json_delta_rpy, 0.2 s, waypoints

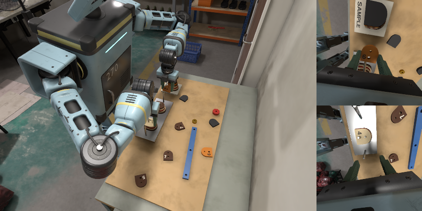R 277 -123 146, 0 0 -100, 99 13 0, 60. L 270 173 103, 0 -1 -100, 100 -7 0, 46. Base. Camera 546 -603 840, -27 62 -73, 93 37 -4

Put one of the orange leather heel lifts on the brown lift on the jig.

{"right": {"position": {"x": 15.2, "y": -66.6, "z": 10.0}, "rotation": {"roll": 0.0, "pitch": 0.0, "yaw": 8.0}}, "left": {"position": {"x": 29.8, "y": -26.3, "z": 41.0}, "rotation": {"roll": 0.5, "pitch": 0.0, "yaw": -23.0}, "grip": 0.34}, "base": {"forward": -0.1, "left": -0.1, "turn_left": 0.0}}
